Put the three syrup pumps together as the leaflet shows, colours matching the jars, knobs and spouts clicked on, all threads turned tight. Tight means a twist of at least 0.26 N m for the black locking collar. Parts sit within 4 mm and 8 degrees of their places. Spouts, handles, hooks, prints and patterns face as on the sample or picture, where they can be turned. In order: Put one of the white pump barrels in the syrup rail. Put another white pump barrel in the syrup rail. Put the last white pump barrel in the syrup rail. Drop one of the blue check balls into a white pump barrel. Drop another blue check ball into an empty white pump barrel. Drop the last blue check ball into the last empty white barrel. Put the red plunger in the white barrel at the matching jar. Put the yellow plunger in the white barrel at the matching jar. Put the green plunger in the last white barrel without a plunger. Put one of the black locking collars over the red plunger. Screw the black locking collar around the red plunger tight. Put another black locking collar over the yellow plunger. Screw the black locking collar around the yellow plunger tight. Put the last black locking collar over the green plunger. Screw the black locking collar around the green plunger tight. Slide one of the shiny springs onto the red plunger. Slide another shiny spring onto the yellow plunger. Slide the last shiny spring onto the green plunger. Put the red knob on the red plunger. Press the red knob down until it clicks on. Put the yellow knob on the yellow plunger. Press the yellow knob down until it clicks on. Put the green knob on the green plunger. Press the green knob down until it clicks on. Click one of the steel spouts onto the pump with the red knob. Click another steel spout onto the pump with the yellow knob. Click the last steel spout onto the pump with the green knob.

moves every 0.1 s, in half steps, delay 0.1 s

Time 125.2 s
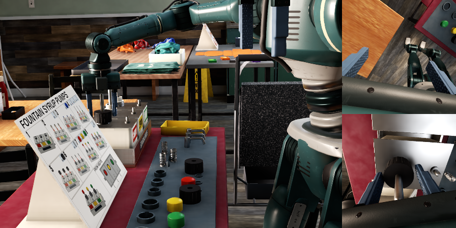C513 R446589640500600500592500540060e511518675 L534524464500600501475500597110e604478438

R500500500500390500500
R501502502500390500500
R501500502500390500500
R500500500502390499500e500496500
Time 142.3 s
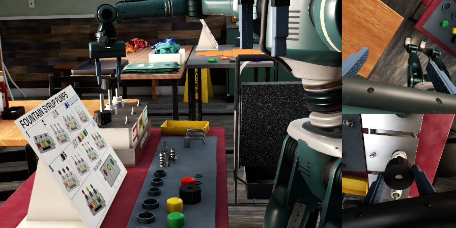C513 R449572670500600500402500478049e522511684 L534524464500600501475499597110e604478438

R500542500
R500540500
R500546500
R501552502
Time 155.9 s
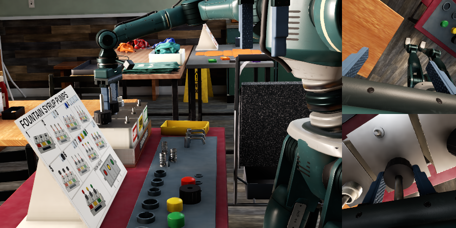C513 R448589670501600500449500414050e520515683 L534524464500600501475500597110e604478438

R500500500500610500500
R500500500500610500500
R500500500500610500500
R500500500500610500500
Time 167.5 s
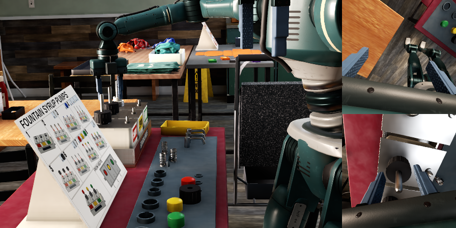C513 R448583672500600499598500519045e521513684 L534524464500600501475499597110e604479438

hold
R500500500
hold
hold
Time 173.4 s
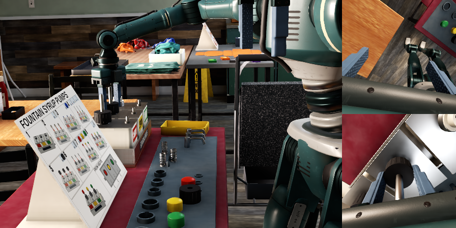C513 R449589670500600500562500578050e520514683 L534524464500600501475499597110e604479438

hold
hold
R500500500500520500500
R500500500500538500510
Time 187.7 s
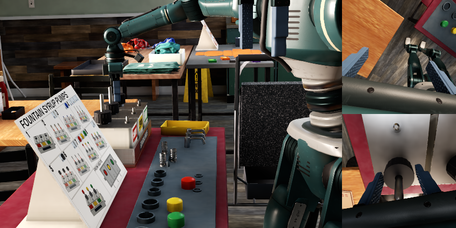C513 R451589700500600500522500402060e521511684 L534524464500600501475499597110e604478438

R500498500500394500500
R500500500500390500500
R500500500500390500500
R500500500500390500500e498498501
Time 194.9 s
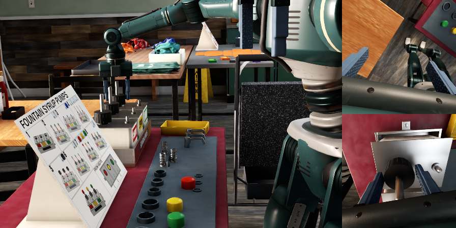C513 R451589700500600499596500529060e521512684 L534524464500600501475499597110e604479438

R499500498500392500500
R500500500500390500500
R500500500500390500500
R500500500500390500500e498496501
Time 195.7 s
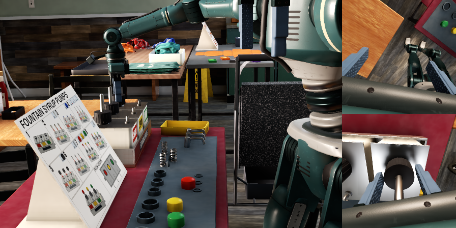C513 R451589700500600500461500592060e521513684 L534524464500600500475500597110e604479438

R500500500500392500500
R501500502500392500500e498496501
R500500500500390500500
R497500499501390502500
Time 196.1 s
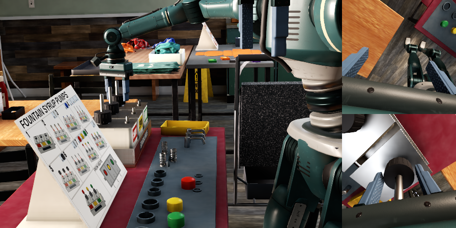C513 R451589700500600499406500534060e521513684 L534524464500600501475499597110e604479438

R500502500500390500500
R501500502500390500500
R500500500500390500500
R500500500500390500500e500496500
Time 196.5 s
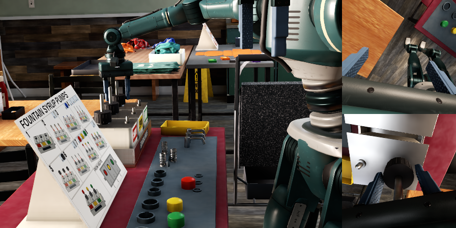C513 R451589700500600499412500453060e522514684 L534524464500600501475499597110e604479438

R500500500500392500500
R500498500501400502487
R502500499500438500500
R500500500500488500500
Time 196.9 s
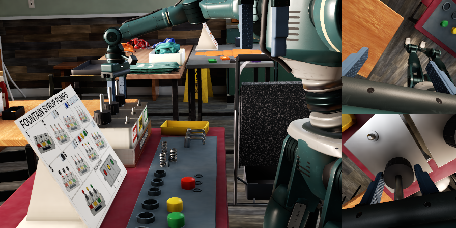C513 R451589700500600499461499408050e522514684 L534524464500600501475499597110e604479438

R500500500500546500494
R500502500500590500500
R500502500500608500500e498494501
R500502500500610500500
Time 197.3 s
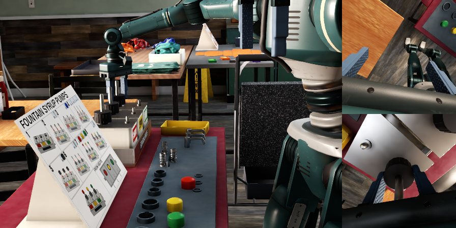C513 R451589700500600499419499442050e522513684 L534524464500600501475499597110e604479438

R500502500500610500500
R500502500500610500500
R500502500500610500500
R500502500500608500500
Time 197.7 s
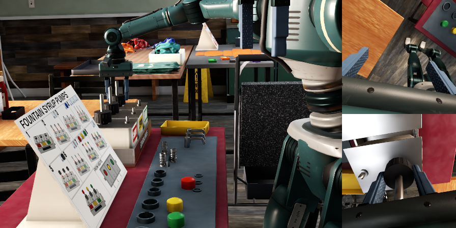C513 R451589700500600500402500521050e522514684 L534524464500600501475499597110e604479438

R500502500500608500500e496494500
R500502500498610501500
R500502500498610501500
R498502501500610500500
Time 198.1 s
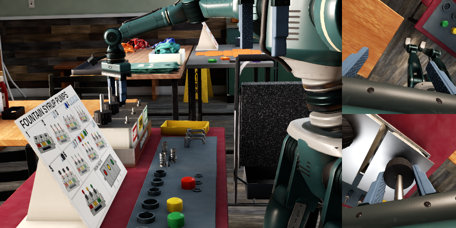C513 R451590700500600500450500587050e521513684 L534524464500600501475499597110e604478438

R498502501500610500500
R498502501498610501500
R500502500498610501500e498494501
R500502500500610500500
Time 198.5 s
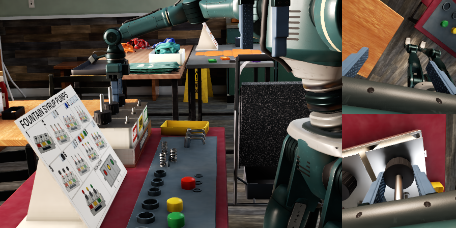C513 R451590700500600500530500595050e521513684 L534524464500600501475499597110e604478438

R498502501500610500500
R498502501501610502500
R498502501501610502500
R498502501501610502500e499496503
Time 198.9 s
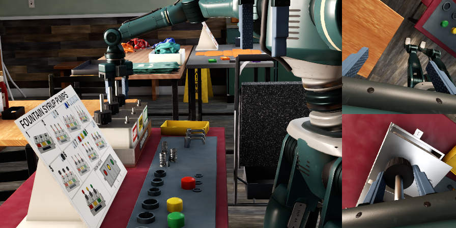C513 R451590700500600499591500541050e521513684 L534524464500600501475499597110e604478438

R498502501501610502500
R498502501501608502500
R498502501501608502500
R500502500501610502500e500494500 Le500502500
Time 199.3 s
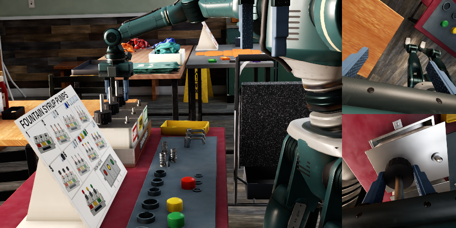C513 R451590700500600499592499461050e521513683 L534524464500600501475499597110e604478438

R500502500501610502500
R498502501501610502500
R500502500501610502500
R500502500501602502500
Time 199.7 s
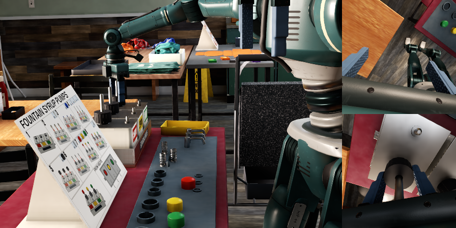C513 R451590700500600499532499405050e521512683 L534524464500600501475499597110e604479438

R500502500500564500500
hold
hold
hold
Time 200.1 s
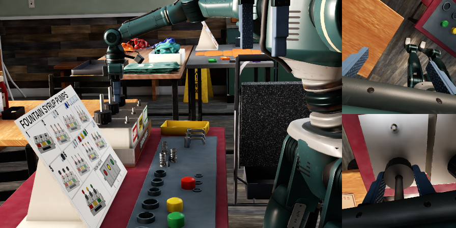C513 R451590700500600499505499400050e521512683 L534524464500600501475499597110e604479438

R500500500500498500510
R500500500500488500500
R500500500501452502500
R500500500501414502500e499494503
R500500500500396500500
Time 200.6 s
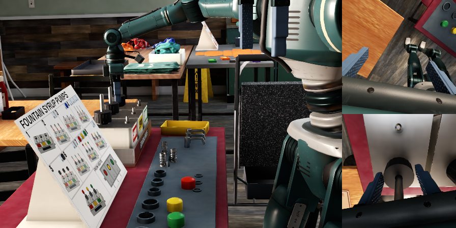C513 R451590700500600499530499404060e521512684 L534524464500600501475499597110e604478438

R497498499502392499500
R500500500502392499500
R500500500500392500500
R501500502500392500500
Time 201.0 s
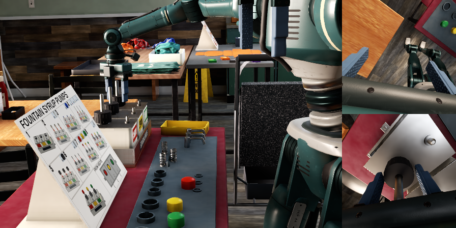C513 R451590700500600500590500456060e521512684 L534524464500600501475499597110e604478438

R500500500500394500500
R500500500500394500500e498498501
R500500500500392500500
R500500500500392500500
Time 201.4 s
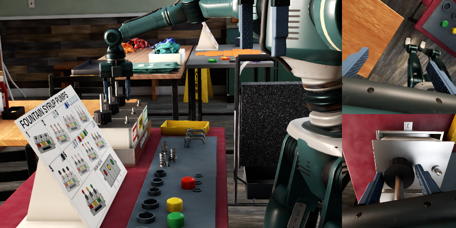C513 R451590700500600499593501536060e521512684 L534524464500600501475499597110e604478438

R500502500502392499500
R500500500500392500500
R500500500500392500500e498498501
R500500500500392500500
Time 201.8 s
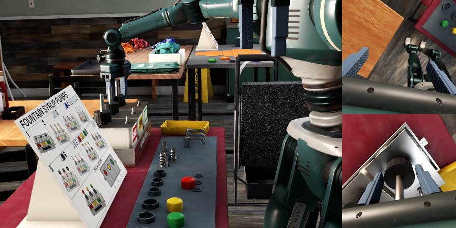C513 R451590700500600499537501593060e521513684 L534524464500600501475499597110e604478438

R499498498500392500500
R500500500502394499500
R500500500502394499500
R500500500500392500500e498498501
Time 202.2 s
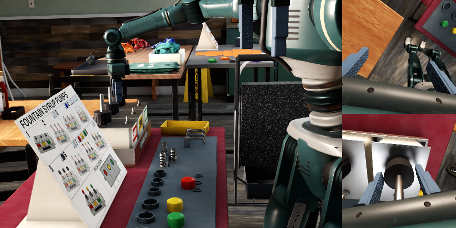C513 R451590700500600500458500591060e521514684 L534524464500600501475499597110e604478438

R500500500500392500500
R498500501500392500500
R500500500500392500500
R500500500500392500500
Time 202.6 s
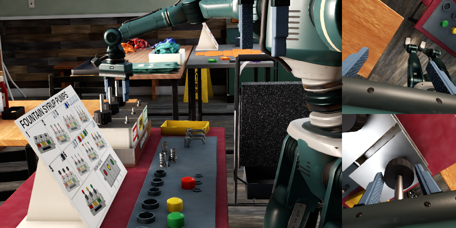C513 R451590700500600499405500531060e521514684 L534524464500600501475499597110e604479438

R501500502500394500500e500496500
R500500500500394500500
R500500500501392502500
R500502500500392500500
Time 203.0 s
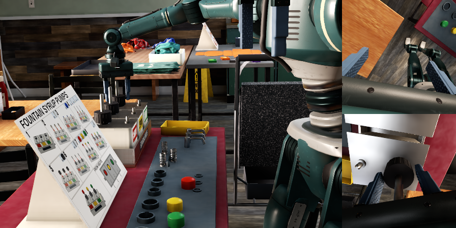C513 R451590700500600499412500452060e522514684 L534524464500600501475499597110e604479438

R500500500500400500487
R500500500500440500500
R501500502500490500500
R500500500500542500493
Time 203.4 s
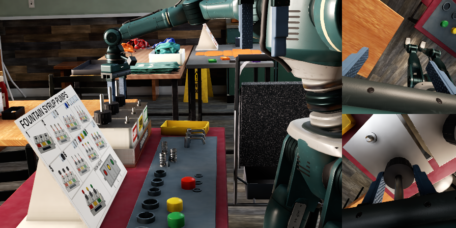C513 R451590700500600499452499412051e521514684 L534524464500600501475499597110e604479438

R500500500500582500500e498492501
R500500500500600500500
R500500500500604500500
R500500500500602500500
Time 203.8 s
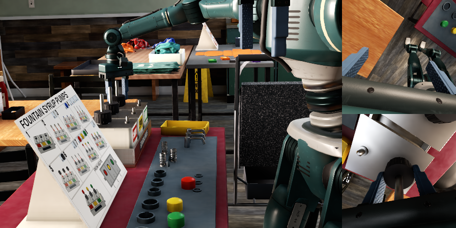C513 R451590700500600499410500456050e521513684 L534524464500600501475499597110e604479438

R500500500500602500500
R500500500500606500500
R499500498500608500500e500494500
R499500498500610500500
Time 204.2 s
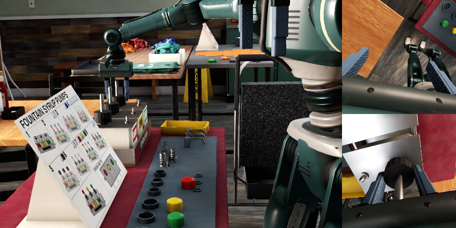C513 R451590700500600500404500528051e521513684 L534524464500600500475500597110e604479438

R498500501498608501500
R500502500499610503500
R500502500501610502500
R501502502499608498500e495494498
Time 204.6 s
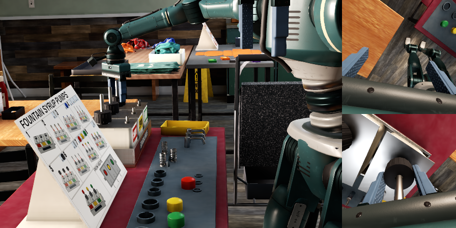C513 R451590700499600499452500588051e521513684 L534524464500600501475500597110e604479438

R500500500500608500500
R500500500500610500500
R500500500500608500500
R502500499500610500500
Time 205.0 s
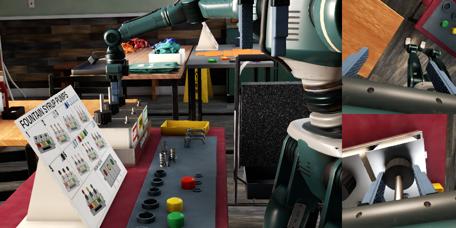C513 R451590700500600499527500596051e521513684 L534524464500600500475500597110e604479438

R502500499500608500500
R500500500500610500500e500494500
R500500500500608500506
R499500498500610500492
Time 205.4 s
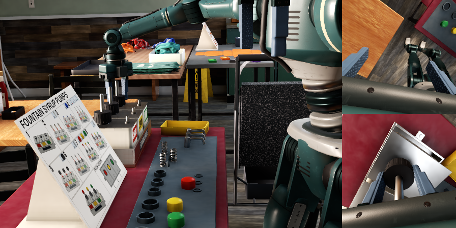C513 R451590700500600500587500550051e521512683 L534524464500600500475500597110e604479438

R499502498498600501504
R500500500500564500500
R498500501
R498500501500508500500
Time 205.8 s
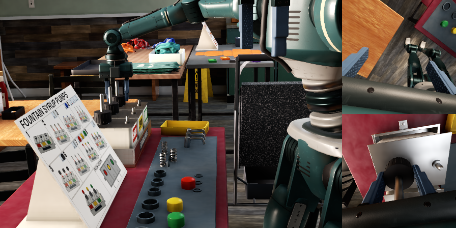C513 R451590700500600499600500496050e521513683 L534524464500600501475499597110e604479438

hold
hold
hold
R498500501500550500500
R498500501501586502500e497494499 Le500500500
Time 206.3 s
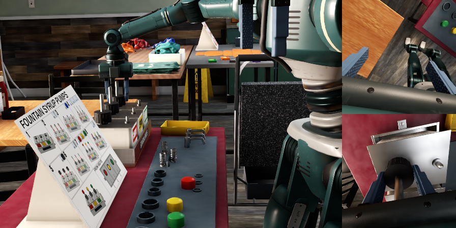C513 R451590700500600499599500483051e521513683 L534524464500600501475499597110e604479438

R500500500500566500500
hold
hold
hold
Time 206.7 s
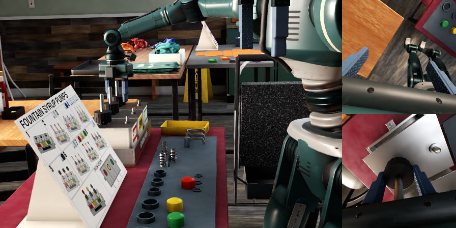C513 R451590700500600499591499458050e520512683 L534524464500600501475499597110e604479438

R499500503501498502500
R499500503501492502500
R501500502500490500500
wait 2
R501500502500492500490
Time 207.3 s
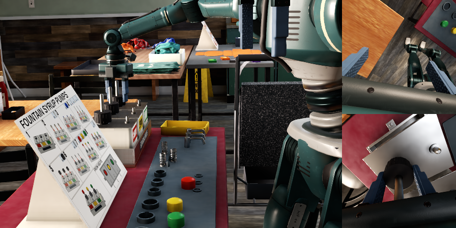C513 R451590700500600499591499459050e521512683 L534524464500600501475499597110e604479438

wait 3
R501500502500486500500
R501500502503448501500
R501500502503402501500
R499500503503386501500
